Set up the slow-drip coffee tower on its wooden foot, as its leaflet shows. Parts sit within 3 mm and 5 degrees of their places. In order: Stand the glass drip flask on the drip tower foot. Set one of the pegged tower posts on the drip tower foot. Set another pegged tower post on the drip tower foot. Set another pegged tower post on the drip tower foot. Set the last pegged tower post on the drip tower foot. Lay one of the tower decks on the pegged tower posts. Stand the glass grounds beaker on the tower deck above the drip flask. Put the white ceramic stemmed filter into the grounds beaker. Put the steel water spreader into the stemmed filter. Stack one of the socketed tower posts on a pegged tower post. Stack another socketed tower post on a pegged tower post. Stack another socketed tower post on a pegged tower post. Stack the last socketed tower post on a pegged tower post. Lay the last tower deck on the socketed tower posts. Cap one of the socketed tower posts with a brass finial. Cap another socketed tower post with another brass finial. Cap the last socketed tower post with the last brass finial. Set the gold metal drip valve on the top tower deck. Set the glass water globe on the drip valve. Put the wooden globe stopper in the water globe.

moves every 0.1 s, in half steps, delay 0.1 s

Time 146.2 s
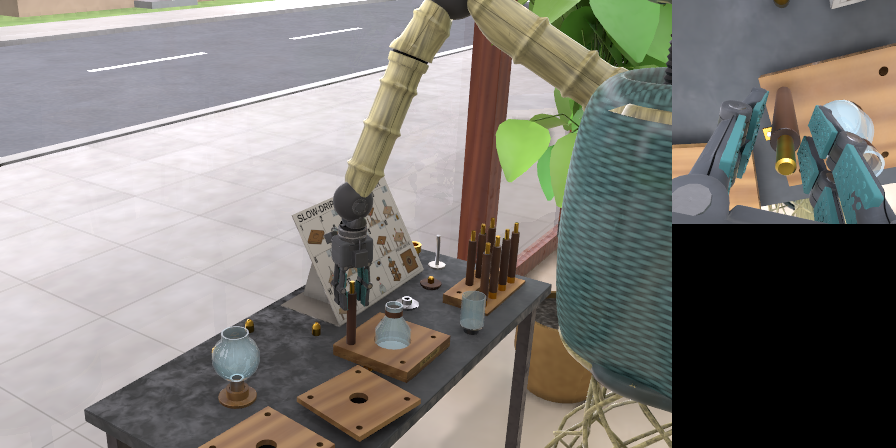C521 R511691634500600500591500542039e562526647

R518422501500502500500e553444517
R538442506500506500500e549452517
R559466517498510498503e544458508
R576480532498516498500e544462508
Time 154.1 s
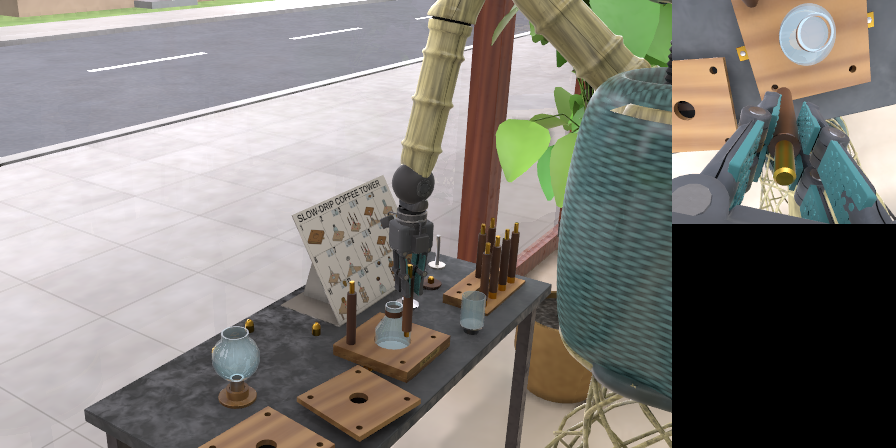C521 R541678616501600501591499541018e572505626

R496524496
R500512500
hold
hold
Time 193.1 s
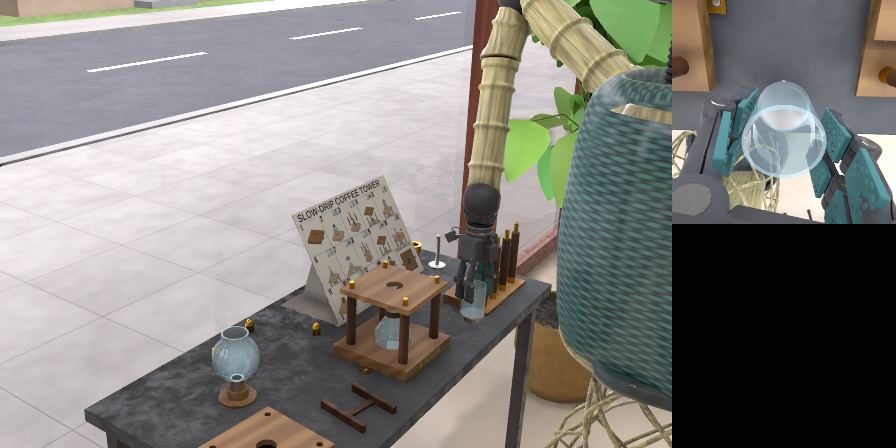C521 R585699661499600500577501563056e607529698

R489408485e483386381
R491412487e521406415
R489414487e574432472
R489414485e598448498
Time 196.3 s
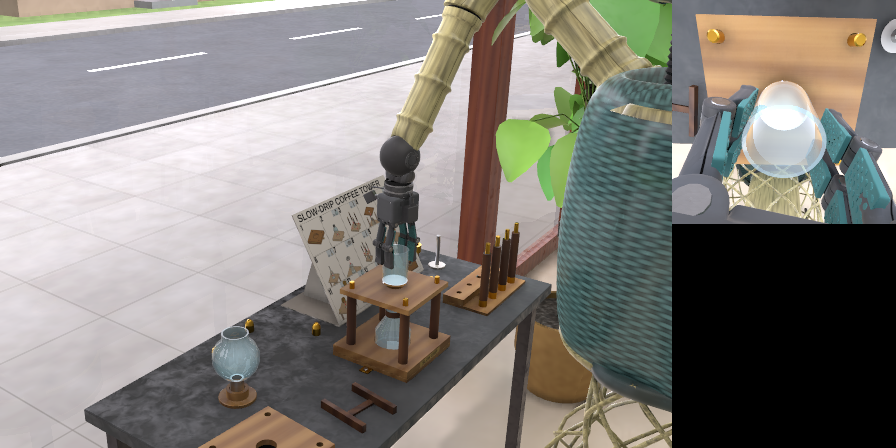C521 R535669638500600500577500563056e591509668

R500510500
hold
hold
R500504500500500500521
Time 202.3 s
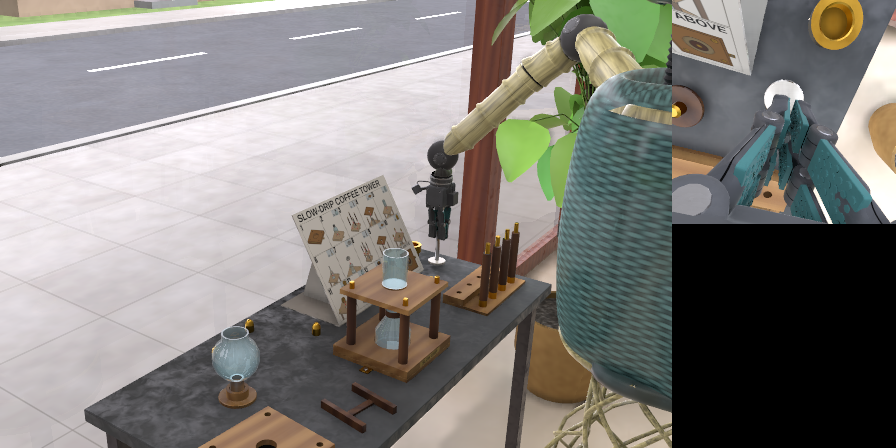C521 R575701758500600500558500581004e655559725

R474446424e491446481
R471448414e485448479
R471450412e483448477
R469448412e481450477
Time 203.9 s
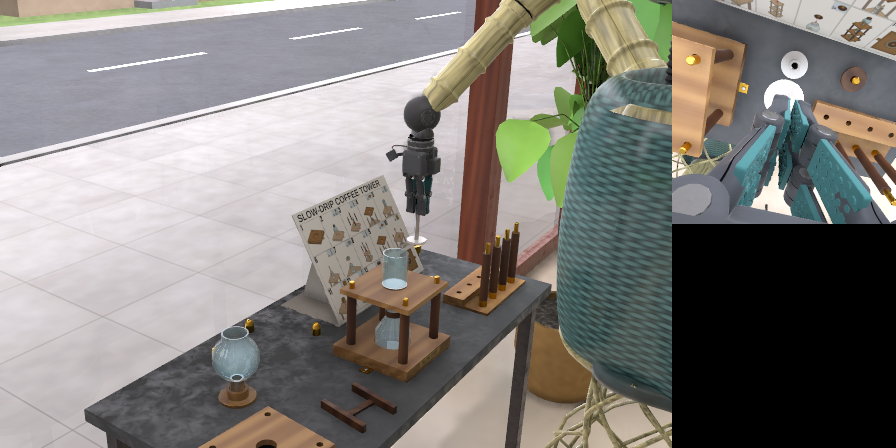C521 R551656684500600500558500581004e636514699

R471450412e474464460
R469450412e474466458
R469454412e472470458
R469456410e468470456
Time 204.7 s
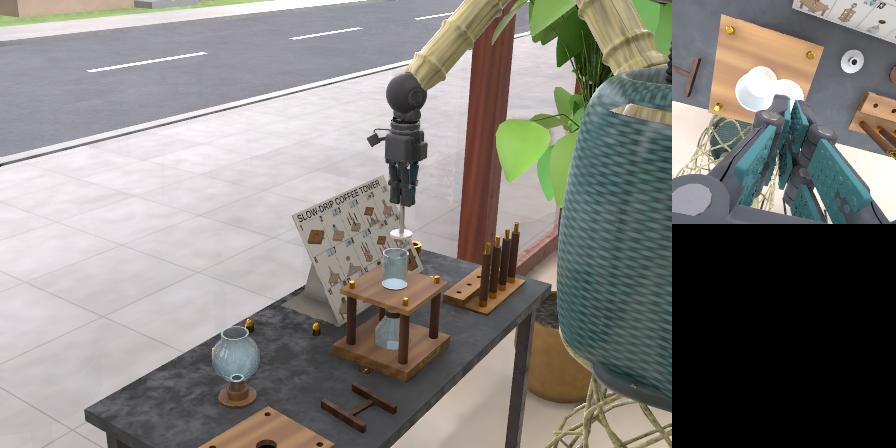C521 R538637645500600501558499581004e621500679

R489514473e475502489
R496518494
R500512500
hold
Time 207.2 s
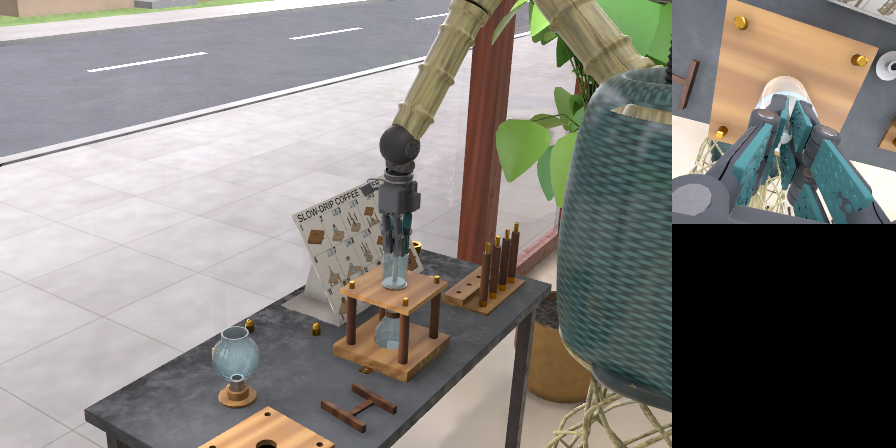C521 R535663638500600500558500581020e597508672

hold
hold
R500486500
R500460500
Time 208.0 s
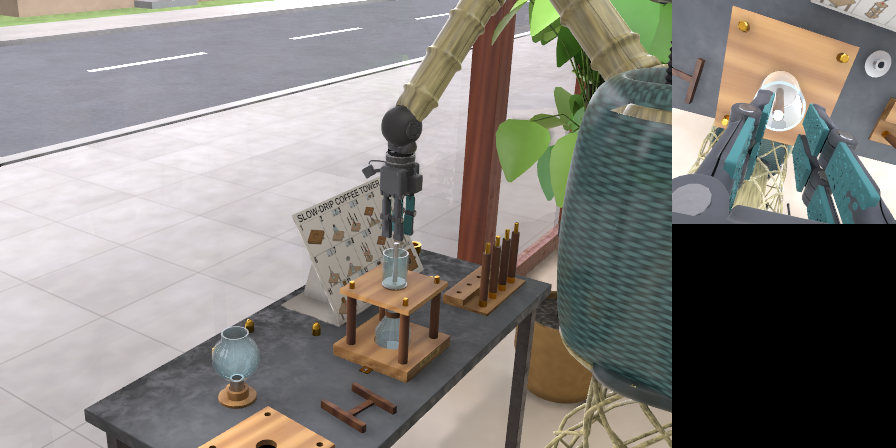C521 R536652640500600500558500581029e606504674

R515500561500500500517e538510536
R515506559e532512534
R513522555e518518529
R513548555e500528528
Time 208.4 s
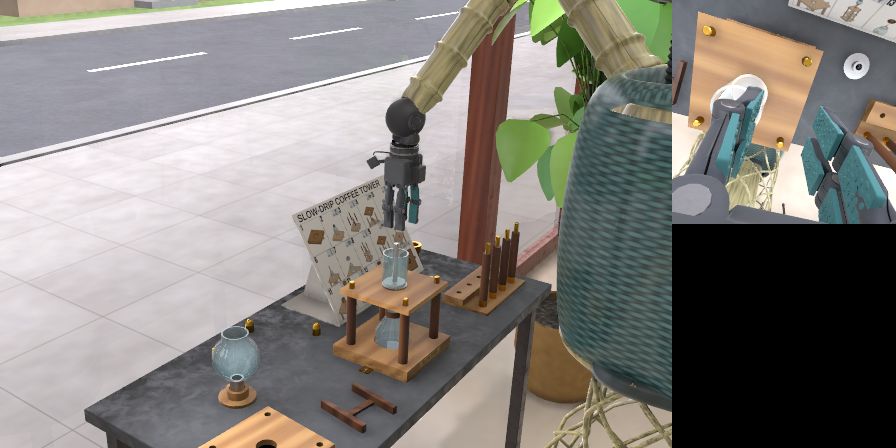C521 R539652653500600500558501581046e615506682

R513566559e488538529
R514576563e482542531
R517580561e480546531
R517580559e478548529
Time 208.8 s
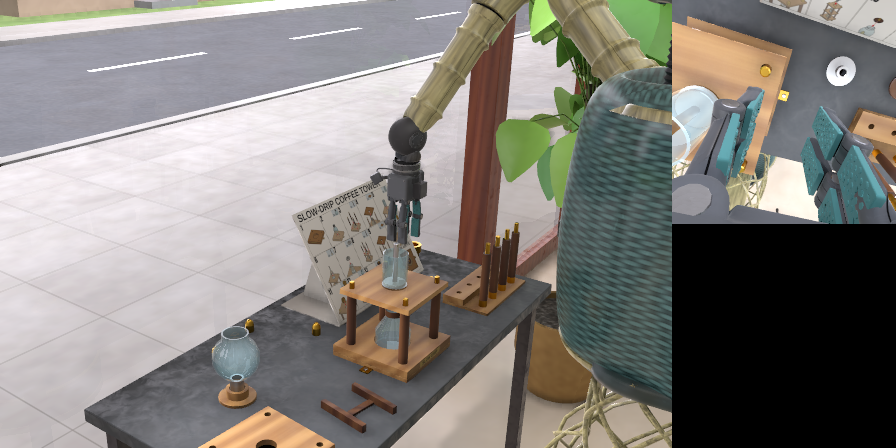C521 R542667666500600499558500581046e613514689

R515582557e476550529
R513586553e474554527
R513586553
R513586553
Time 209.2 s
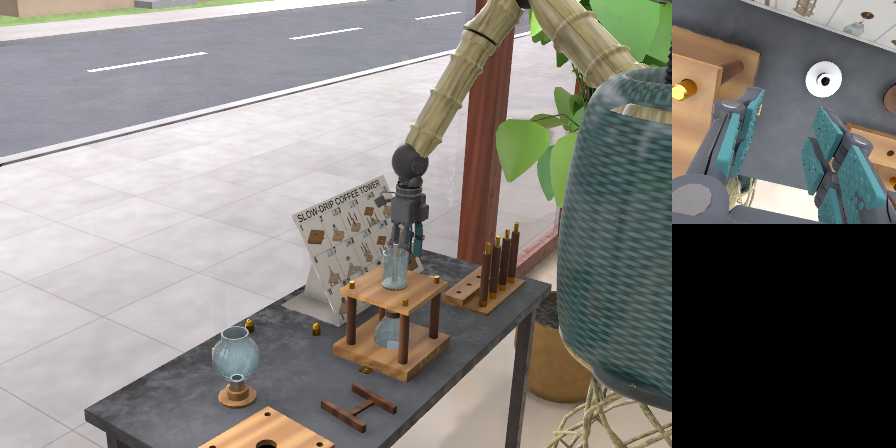C521 R545686679500600499558500581046e609526697

R513586551e477560525
R513586549e478566527
R512582543e479562521
R508572531e475556513
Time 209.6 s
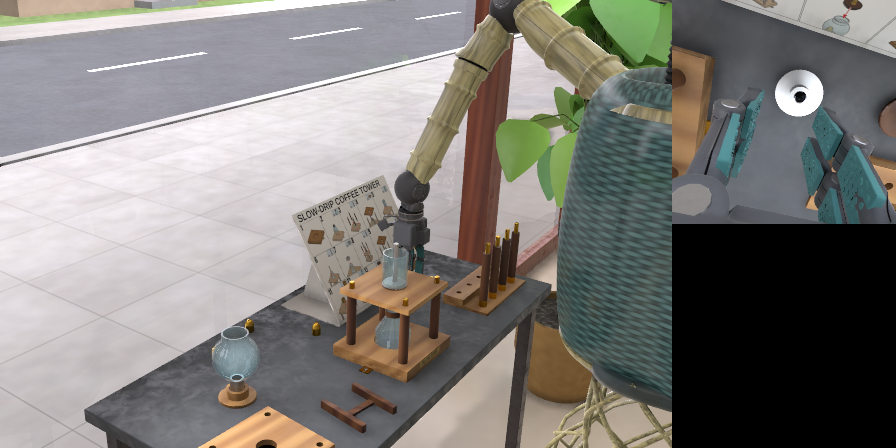C521 R548706691500600500558500581046e604540703

R505556518
R502536508
R500518500
R500506498
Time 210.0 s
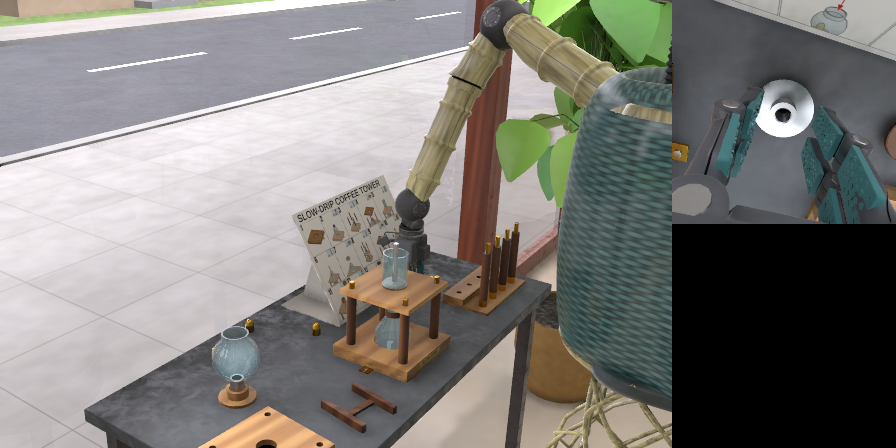C521 R549717694500600500558500581046e600550705

hold
hold
R496512500
R494524500
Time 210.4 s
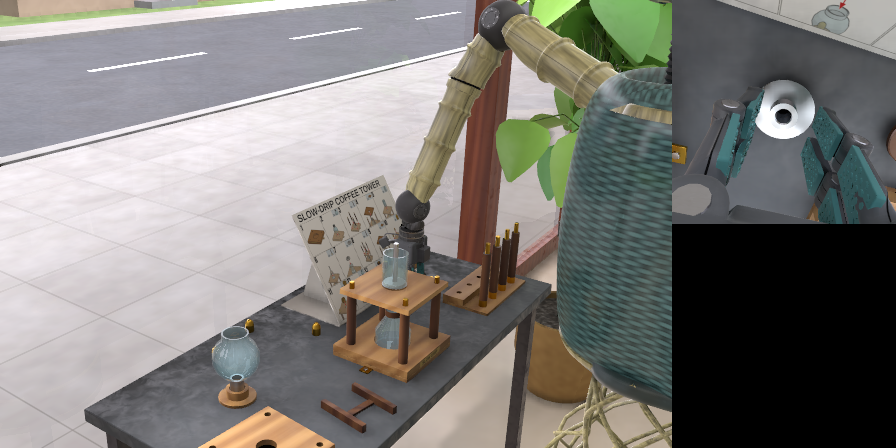C521 R549718694500600500558500581046e599551705

R496524500
R500516500
hold
R500500498
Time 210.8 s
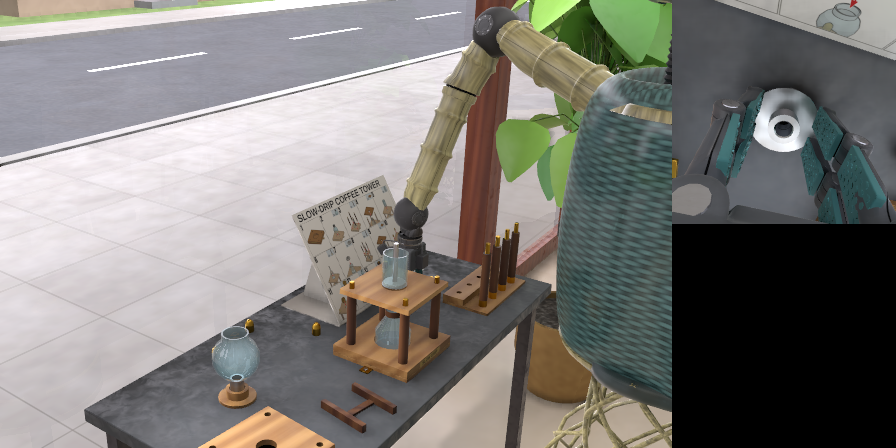C521 R549722694500600500558500581046e596554704

hold
R498500500500500500460
R500500500500500500460
R500498500500500500460
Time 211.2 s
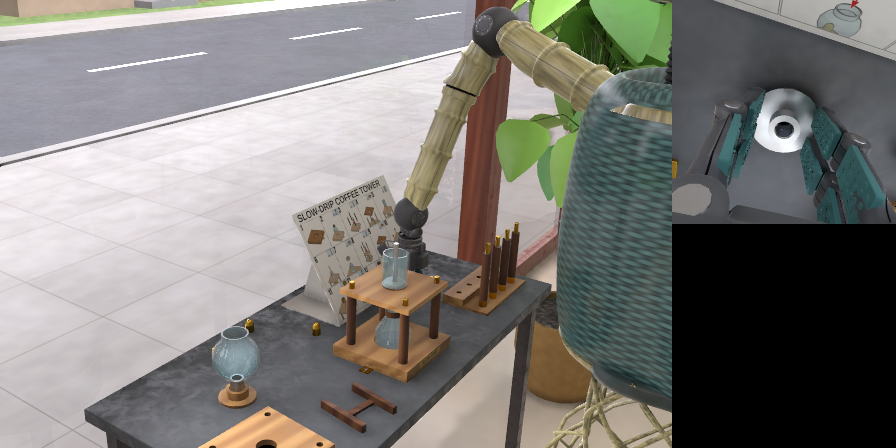C521 R548722694500600500558500581036e595554704

R500498498500500500475
R500496498
R498472494e516482503
R495442488e528460500
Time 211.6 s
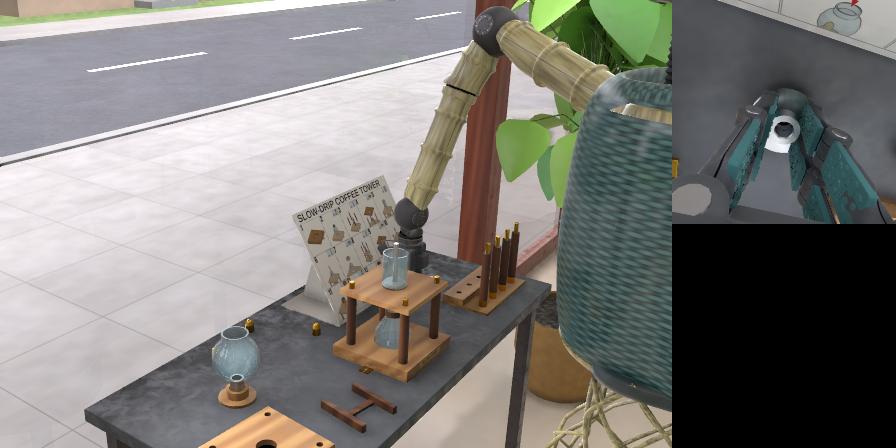C521 R549721694500600500558500581022e595554704

R491416475e531440492
R488404463e529430484
R482398457e529428480
R481402453e529434480
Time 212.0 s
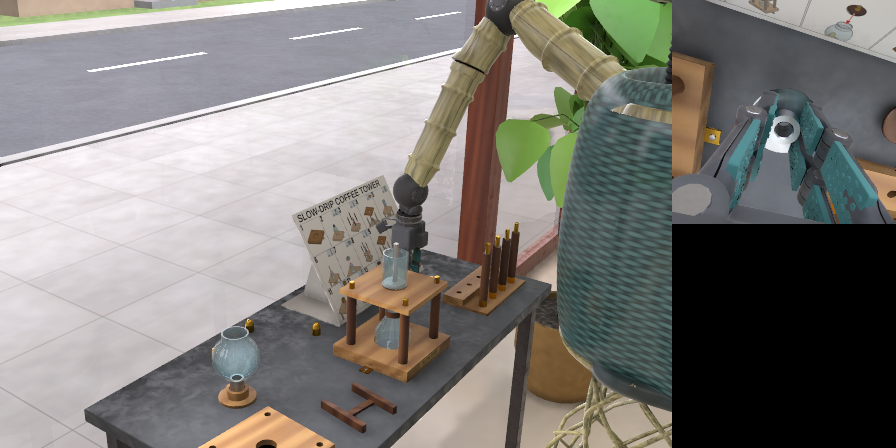C521 R546703688499600500558500581022e601541702

R481402451e529436478
R481406449e527440476
R479406445e526444473
R477410443e522448471
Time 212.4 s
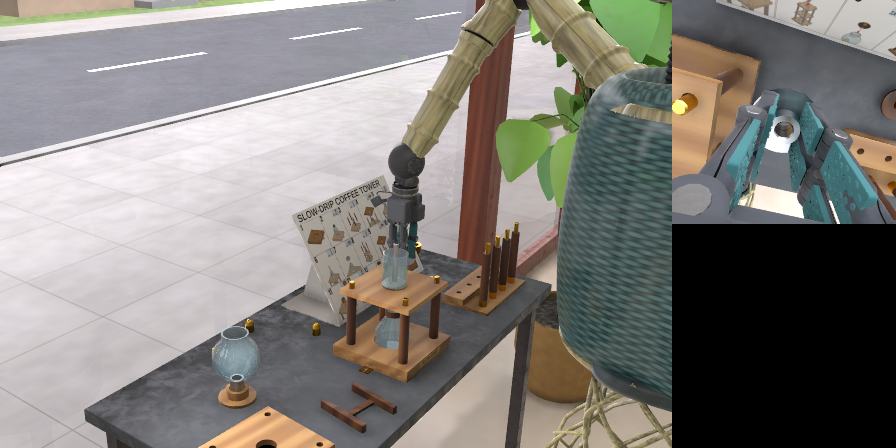C521 R542681677499600500558500581022e607526696

R476414437e514450469
R472416430e508454466
R472422428e504458464
R470424426e500462462
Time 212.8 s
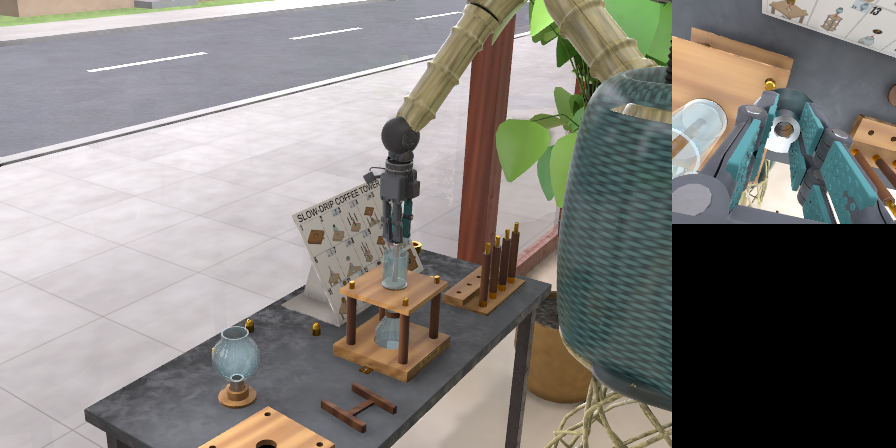C521 R537662663500600500558500581022e611515689

R470434426e494468464
R472446428e488474465
R477468443e484484471
R484488459e481494479
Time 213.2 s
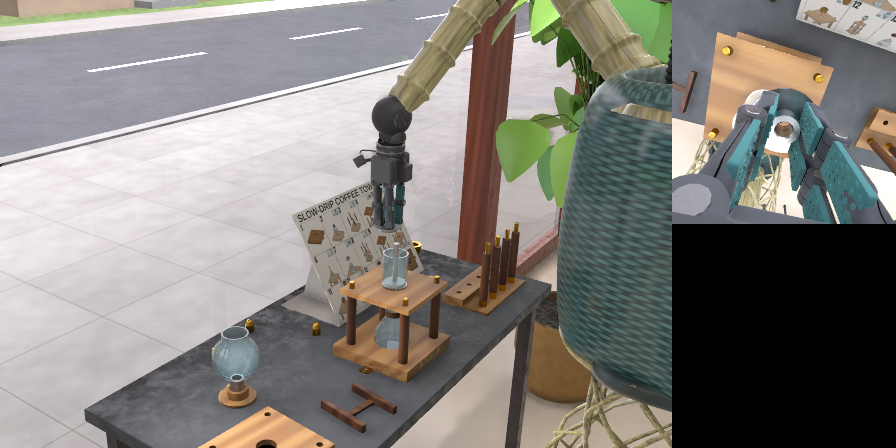C521 R530649647500600500558500581022e609506680

R491508477e483502489
R496518494
R500514500
hold
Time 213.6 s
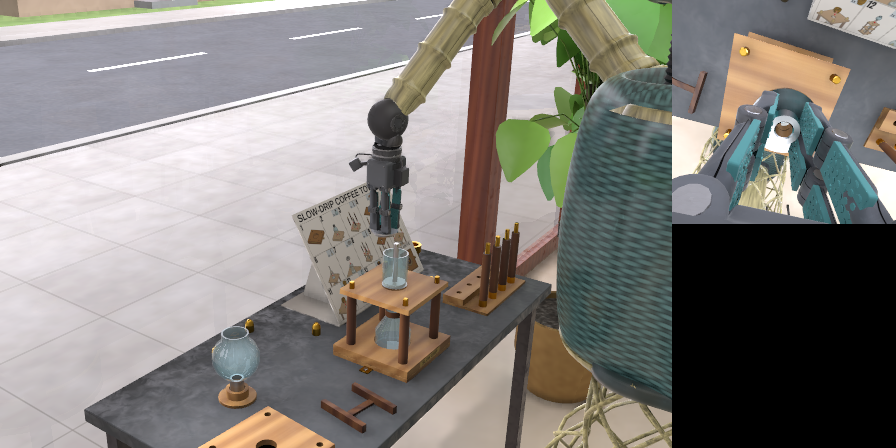C521 R529651643500600500558500581022e605506677

hold
hold
R517500487
R531502476
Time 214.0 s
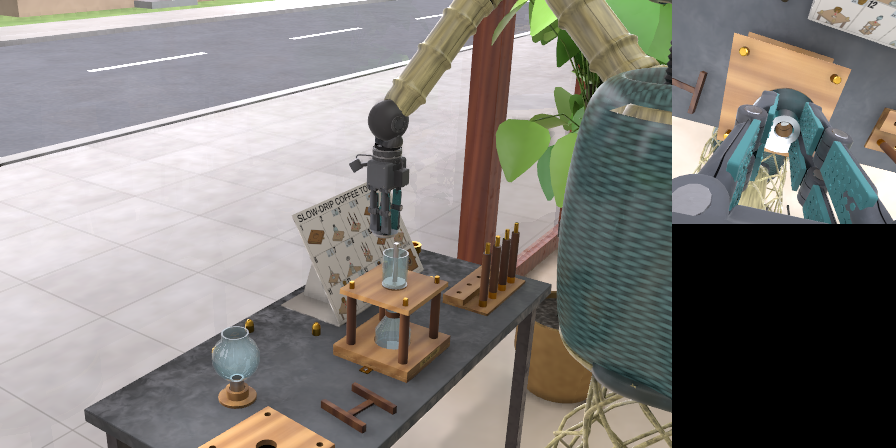C521 R529651643500600500558500581022e605506677

R531502476
R523504481e500494494
R510512493e494504500
R502518498e488508499
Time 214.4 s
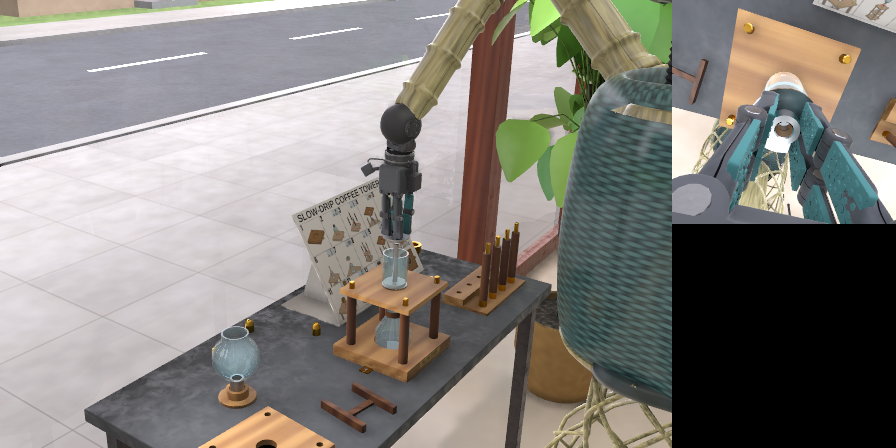C521 R535652638500600500558500581022e606503673

R498520500e484510499
R500522498e482510497
R500526498
R500526500
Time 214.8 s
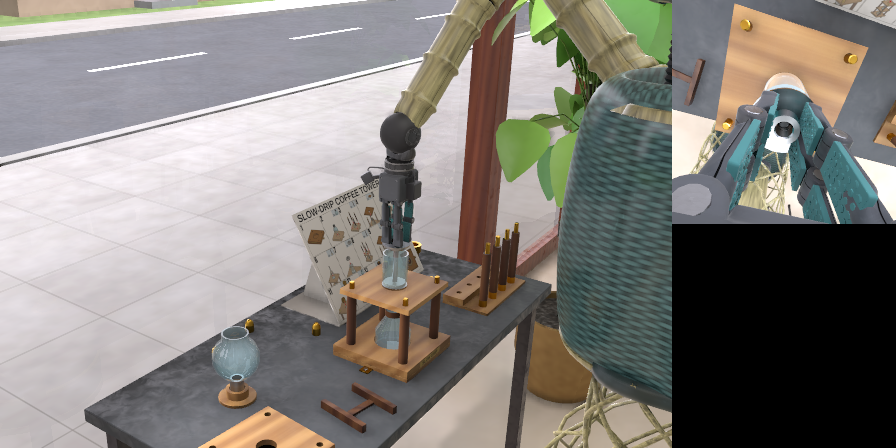C521 R535657638500600500558500581022e602505673

R500522500
R500518500
R500510498
hold
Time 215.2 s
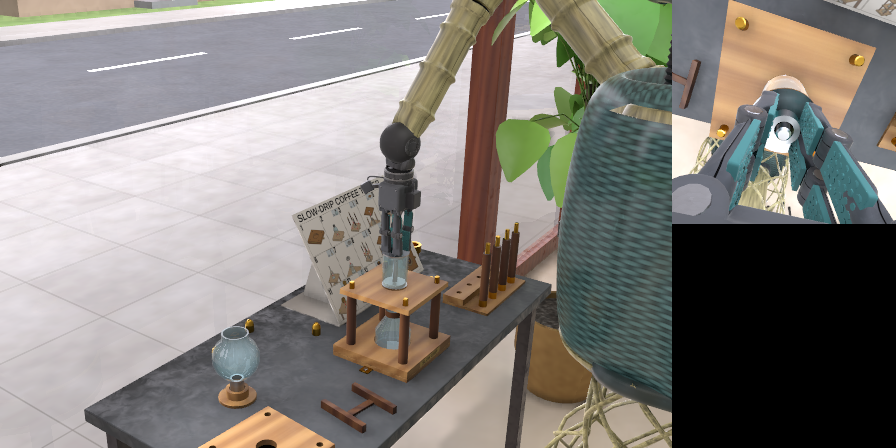C521 R535662638500600500558500581022e598507672

hold
R500502500500500500521
hold
hold
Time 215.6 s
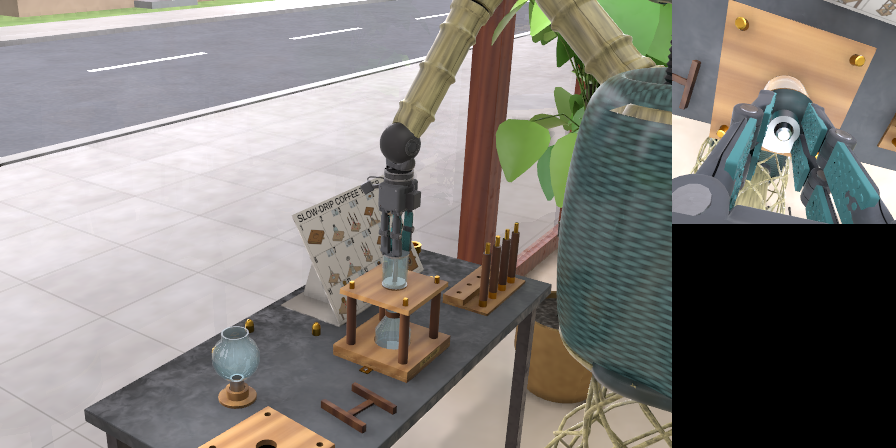C521 R535662638500600500558500581036e598507672

hold
R502494500
R502472500
R506450502e543482514
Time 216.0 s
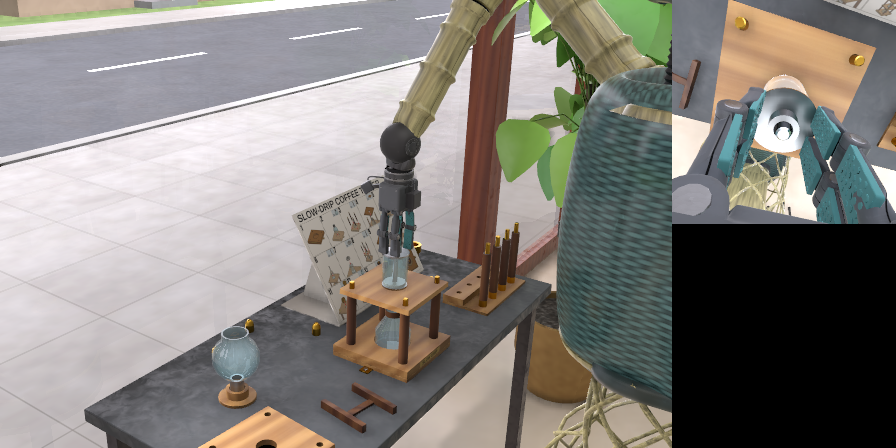C521 R535661638500600500558500581044e598507672

R519448515500506500500e557478519
R534460530500512500500e559478517
R540478536500516500500e551482513
R542496536500520498500e540486508
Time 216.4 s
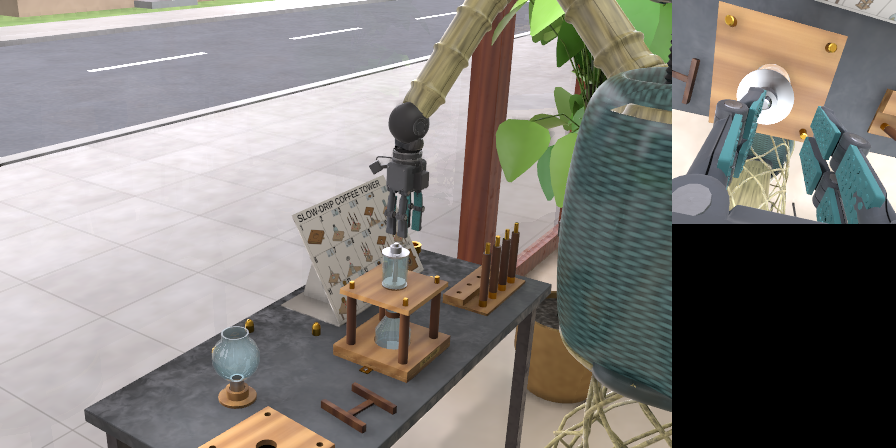C521 R541651643499600500563500578044e610502675

R548510543500528498500e534488506
R557518549500532500500e534488504
R569524560500536500500e536488504
R574526564502538500500e534490504
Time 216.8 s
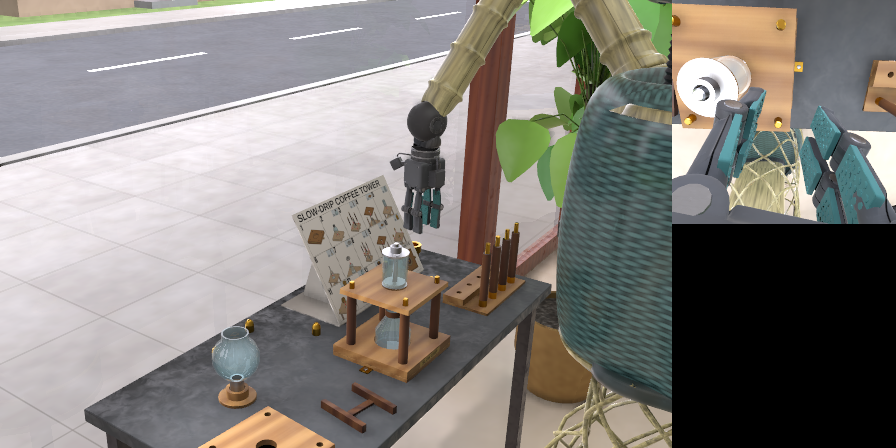C521 R552654653500600499579501562044e618499677

R574526566502540498500
R576528566500542498500
R576528566500540500500e526494503
R578528567502540498500e522496505
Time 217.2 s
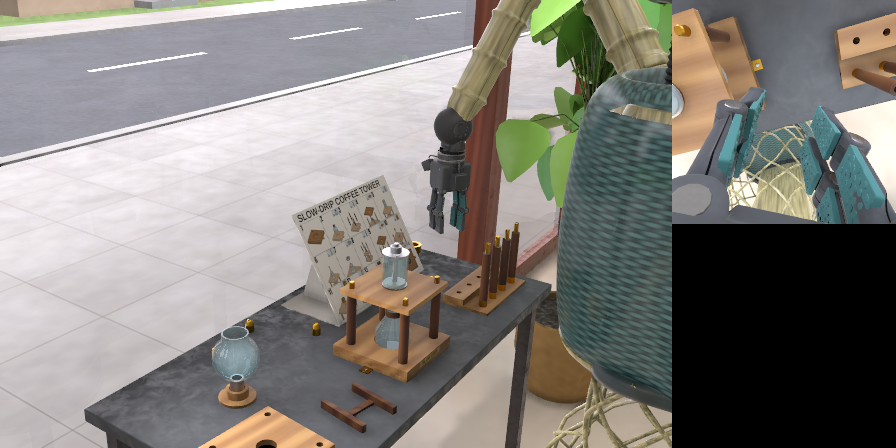C521 R569660668500600499594501535044e626498679

R576528566502542498500e518498507
R574528566502540498500e518500507
R574528566502538498500e515504511
R571530562502536498500e511510515
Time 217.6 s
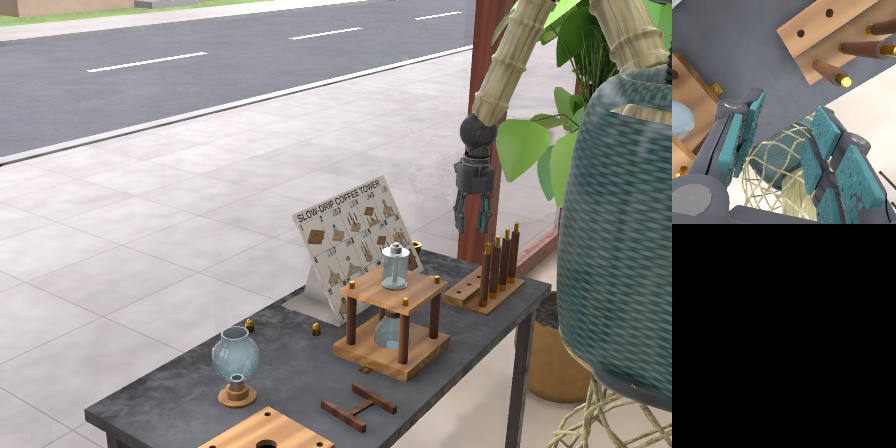C521 R586667683500600499600500504043e632498682

R557534551502522500500
R542536536
R521532519
R506524504
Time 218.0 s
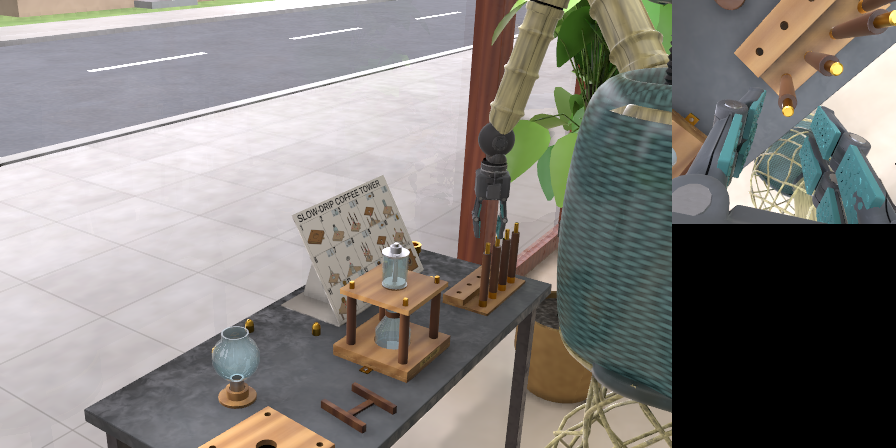C521 R598674693499600500600501490044e634501686

R500512498500500498500
hold
R500500500
hold
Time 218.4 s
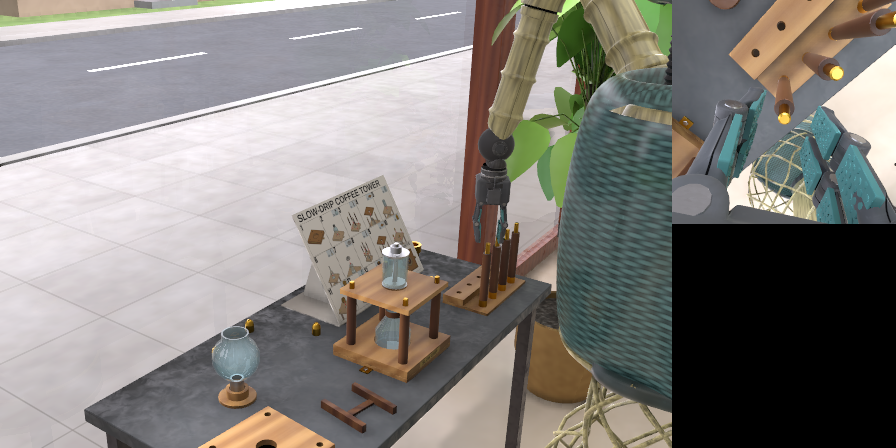C521 R598677693500600500600500490044e631504687

hold
hold
R502520498
R502544498
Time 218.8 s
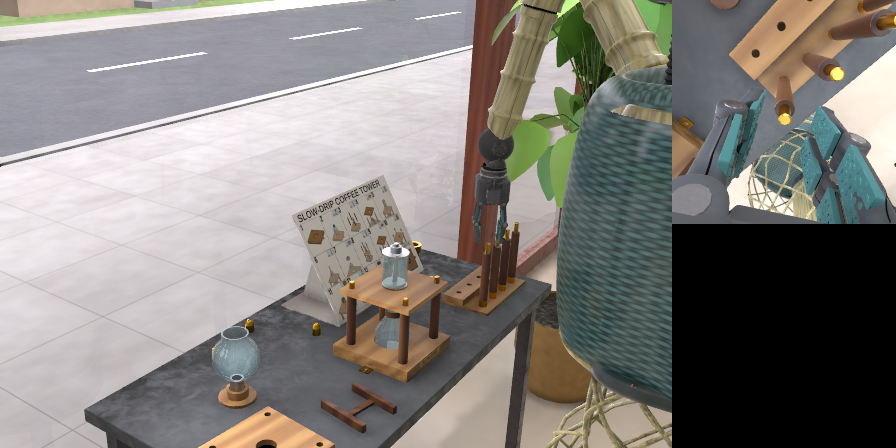C521 R598677693500600500600500491044e630504687

R498560500
R498562500
R500552498
R500536498
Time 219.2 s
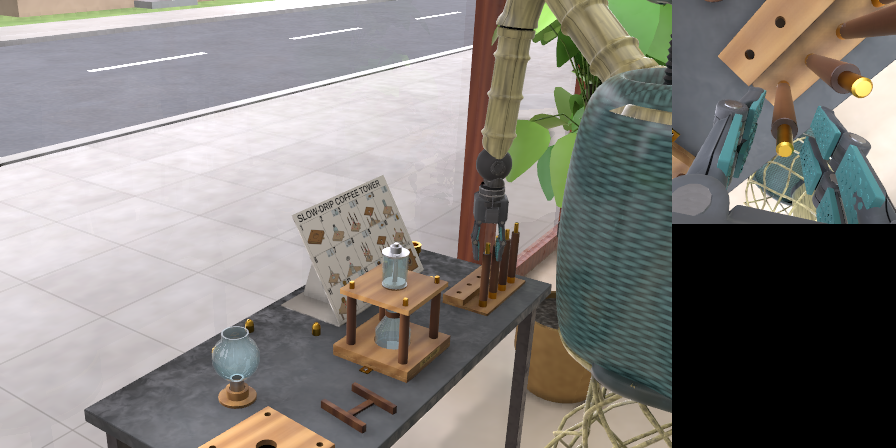C521 R598690693501600499600499491044e613512687

R500522500
R500512500
R500506500
hold
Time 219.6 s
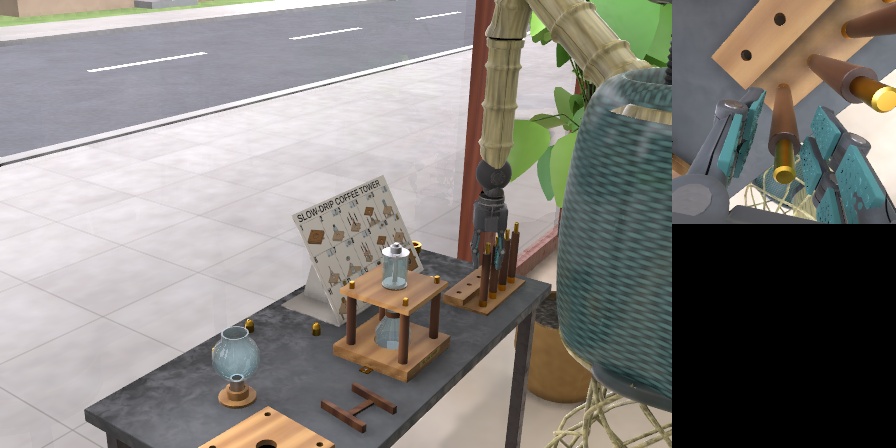C521 R598695693500600499600500491044e604517687

hold
R500498500502500500460
R500498498502500500460
R500498498500500500460
